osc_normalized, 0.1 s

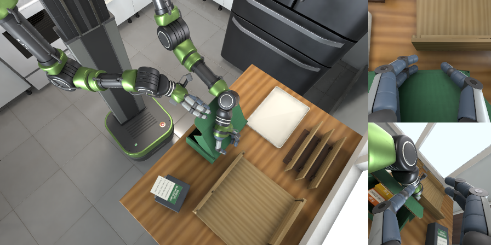R 564 115 305, 90 35 -26, 42 -56 71, 60, tips 0 -39 145, 12 38 147, -12 38 147. L 702 158 90, 52 2 -85, 3 -100 0, 45, tips 0 31 145, 12 -31 146, -12 -31 146. Base. Camera 778 -176 993, -30 26 -92, 65 76 0

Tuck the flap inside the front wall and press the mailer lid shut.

[-0.002, -0.001, 0.001, 0.000, 0.000, 0.000, 0.05, 0.000, 0.000, 0.000, 0.000, 0.000, 0.000, 0.000, 0.000, 0.000, -0.002, -0.001, 0.001, 0.000, 0.000, 0.000, 0.29, 0.000, 0.000, 0.000, 0.000, 0.000, 0.000, 0.000, 0.000, 0.000, 0.000, 0.000, 0.000]
